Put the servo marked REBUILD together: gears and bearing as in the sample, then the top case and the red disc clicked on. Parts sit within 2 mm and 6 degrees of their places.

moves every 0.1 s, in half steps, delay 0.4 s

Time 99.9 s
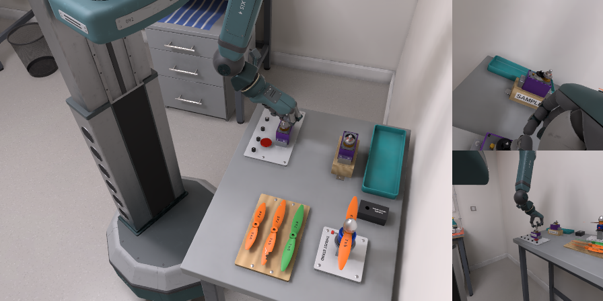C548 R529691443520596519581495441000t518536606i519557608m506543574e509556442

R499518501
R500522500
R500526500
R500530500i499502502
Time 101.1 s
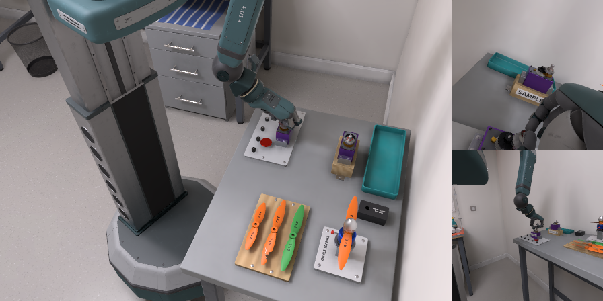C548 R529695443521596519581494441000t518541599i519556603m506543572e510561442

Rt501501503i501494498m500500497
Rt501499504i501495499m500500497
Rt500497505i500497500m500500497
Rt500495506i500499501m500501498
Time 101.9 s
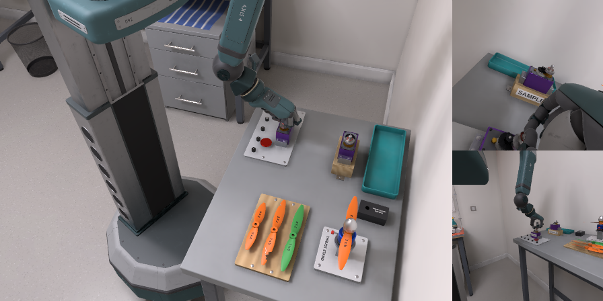C548 R529694443521596519581495441000t518544599i519556606m506544564e510560442

R499494501t500490506i499505501m500499508
R500490500t500490506m500500504
R500486500t500492505
R500486500t500497501m500500502
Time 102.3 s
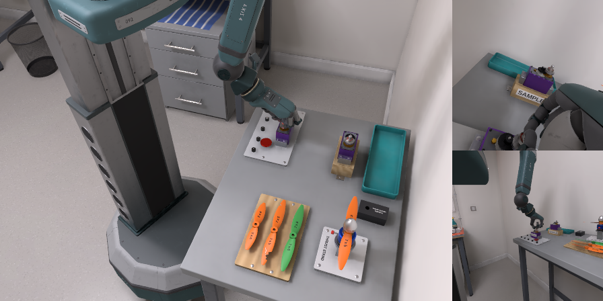C548 R529694443520596519581495441000t518542601i519556607m506544566e510559442

Rm500500503
Rt500501499
R500500500m500500502
hold
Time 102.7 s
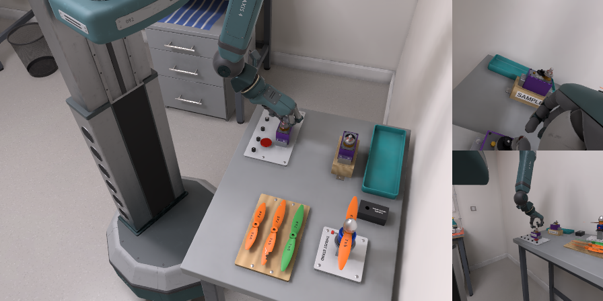C548 R529691444520596519581495441006t518532607i518561608m506544571e509556442

Rt500502500
Rt501506497i501494497m500500499
Rt500502499i500499499m500500501
Rt501508496i502492496m500500498
Rt500498501i500501501m500500501
Rt500505498i501494498m500500498
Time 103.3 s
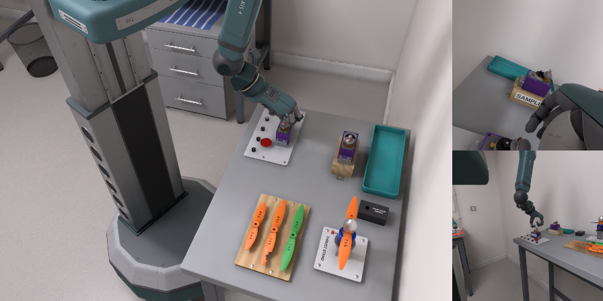C548 R529691444520596519581495441003t518534606i518560607m506543574e509556442

Rt499496502i499502502m500500501
Rt500504499i500496499m500500499
Rt499497502i499504502m500500502
hold
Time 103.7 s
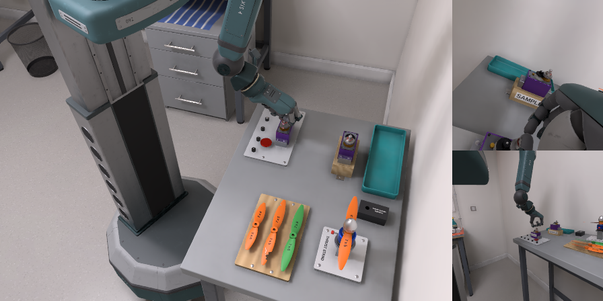C548 R529691444520596519581495441000t518537605i519556606m506543573e509556442

Ri499504502
Rt500499501
hold
R500502500
R500508500
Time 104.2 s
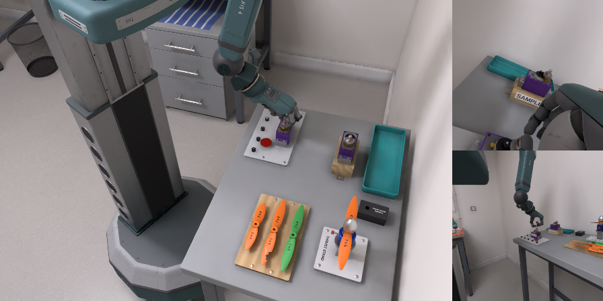C548 R529691444520596519581495441000t517536606i519558607m507543574e509556442

R500514500
R500516500
R499518499
R499518499
R500520500
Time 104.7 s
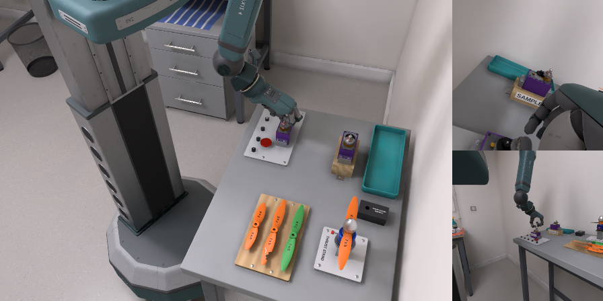C548 R529692444520596519581495441000t517536606i518558608m507543575e509558442

R501524499t499497502
R501530499t499500501i500499501m500500499
R500532500t500504500i501497500m500500497
R500528500t500508498i501494498
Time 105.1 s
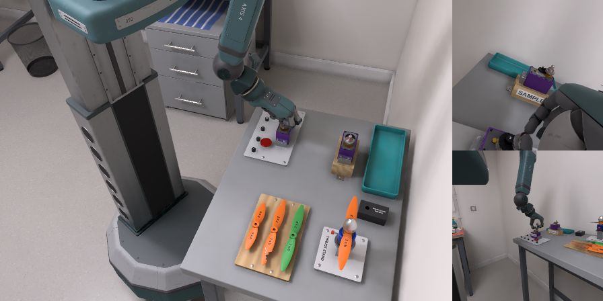C548 R529694443520596519581495441000t518537605i519558607m507543575e510559442

R503520500t500509498i501492497m500500497
R503512500t500511498i501490497m500500497
R503506500m500500497
R503502500t501511497m500500497
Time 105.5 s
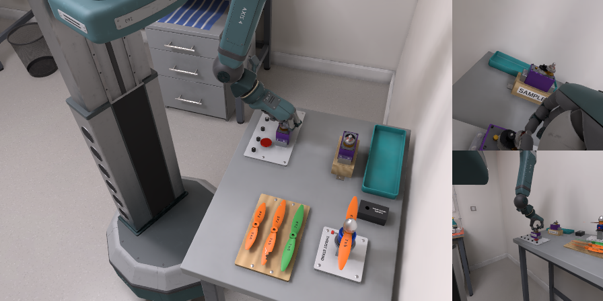C548 R528696443521596519581494441000t519537602i519557605m507543573e510562442

R503502500m500500497
Rt500508497i501493496m500500497
Rt500506498i501495497m500500497
Rt500504499i501497498m500500497
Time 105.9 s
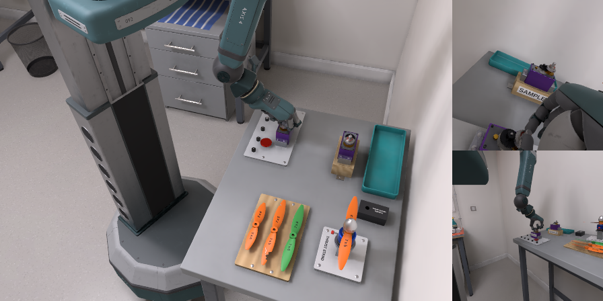C548 R528696443520596519581495441000t519537603i519557606m507543570e510561442

Rt500502500i500498499m500500499
R503502500t500501500i500499500m500500501
R503500500t500498500i500501500m500500502
Rt500496501i499504500
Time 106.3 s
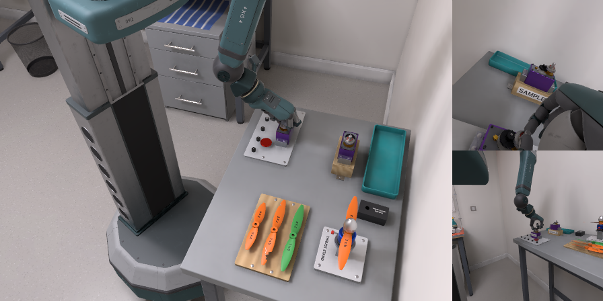C548 R528695443520596519581495441000t518538604i519556606m507543565e510561442

R501496499
R500484500
R500470497t500499500i500501500
R506458492500502500500t500499500i500501500m500500503
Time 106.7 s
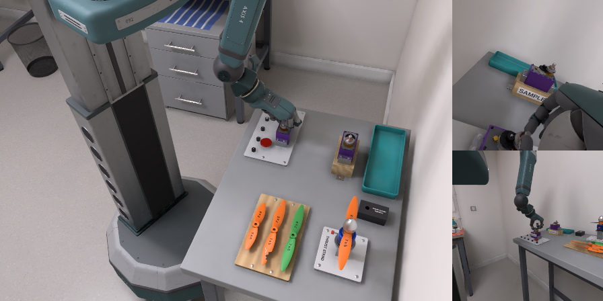C548 R529695443520596519581495441000t518536604i519558607m507543566e510561442

R511458482500504500500t500498501i500502501m500500505
R520470471500506500500m500500506
R524484464500508500500
R526492463500508500500m499500503
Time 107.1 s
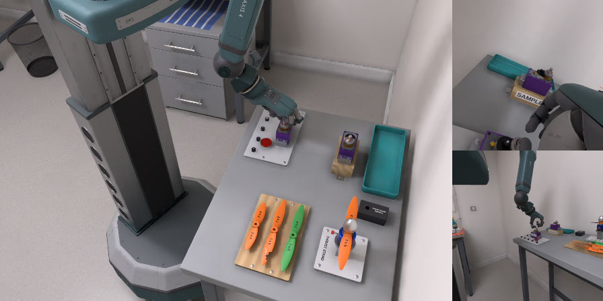C548 R529690443520596519580495441003t518534605i518561607m507543567e509555442

R520498471
R511500482t500499500
hold
hold
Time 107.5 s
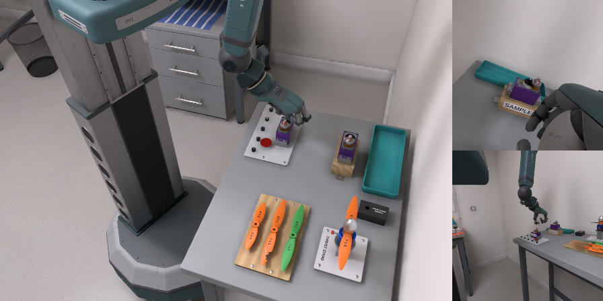C548 R534685436521596519578495437006t518532606i518562608m507543573e506549439

hold
Rt500500501i499501501
Rt500495507i499507508m500500507
Rt500482516i498521517m499504525
Rt500468517i503534516m499528545
Rt499464511i506535508m500552543
Rt499473502i504522500m501555527
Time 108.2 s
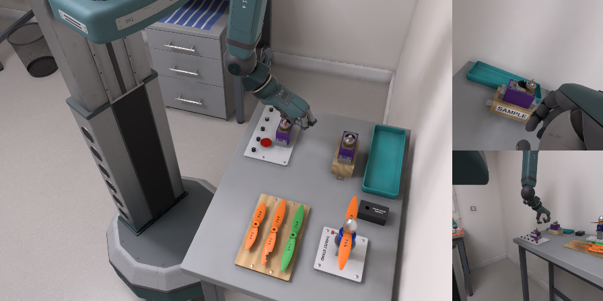C548 R535685434521596518577495436007t518531606i518563608m506543574e506549438

Rt497486498i504509498m501540508
Rt498494498m501520500
hold
hold
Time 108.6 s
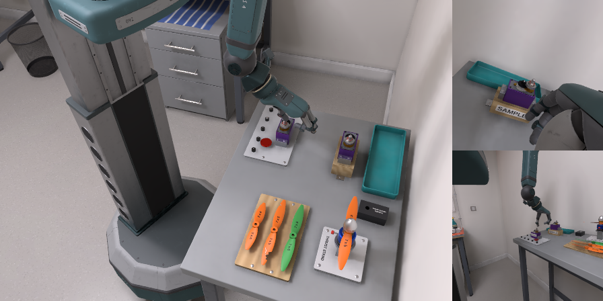C548 R535685434521596518577495436063t518503625i520596626m505564617e506549438

hold
hold
hold
hold
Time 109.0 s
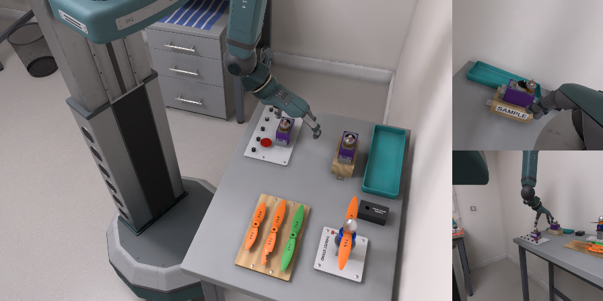C548 R535685434521596518577495436096t515488623i523601626m506606625e506549438

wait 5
R506496492500502500500t500508502i501499500m500494501
R512492484499502501500t500512502i501491500m500487501
R520494471m500487500
R526498463496500504500m500496500
R536500451494498505500t500504500i500501499m500497500
R542498440491496508500t500503500m500498500
R551498429490494509500t500511501i499497501m500493500
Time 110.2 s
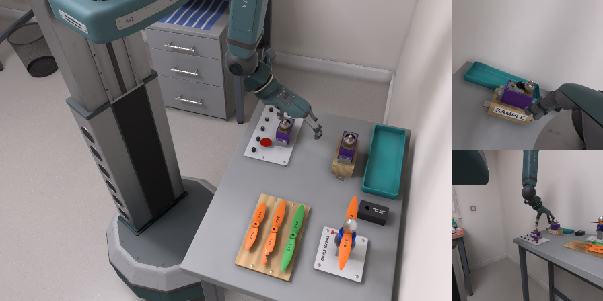C548 R537684432521596517577495436085t515496624i524595627m506598626e505548437

R556498422488492511500t500504500i500499500m500499500
R558500418487490512500t500498500
R558500418487488512500
R559500416487486512500
